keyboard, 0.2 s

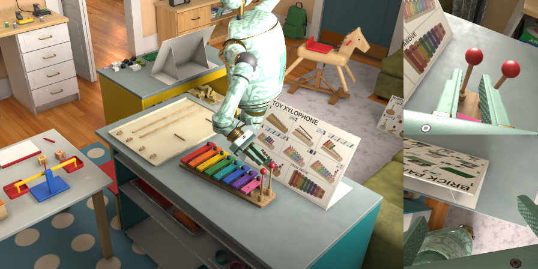R 114 799 2576, -39 91 15, 32 -1 95, 110. L 227 963 1290, 71 50 -50, -57 0 -82, 22. Base. Camera 1127, 0 55 84, 100 0 0

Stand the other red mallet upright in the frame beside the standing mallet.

L> a8 r7 w8 i1 j2
